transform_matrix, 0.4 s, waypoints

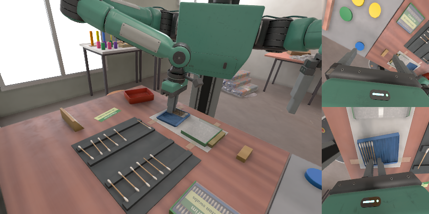R 381 -88 22, -1 -5 -100, 96 -27 1, 13. L 598 258 212, 0 0 -100, 0 -100 0, 110. Camera 946 56 351, -83 -28 -49, -35 94 6
right matrix: 0.266 0.964 -0.008 0.381 0.962 -0.266 -0.052 -0.088 -0.052 0.006 -0.999 0.022; gripper: 0.013
left matrix: 1.000 0.001 -0.002 0.598 0.001 -1.000 0.000 0.258 -0.002 0.000 -1.000 0.212; gripper: 0.110

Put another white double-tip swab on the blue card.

right matrix: 0.267 0.964 -0.007 0.384 0.962 -0.267 -0.051 -0.089 -0.051 0.007 -0.999 0.033
left matrix: 1.000 0.001 -0.001 0.598 0.001 -1.000 0.000 0.258 -0.001 0.000 -1.000 0.212
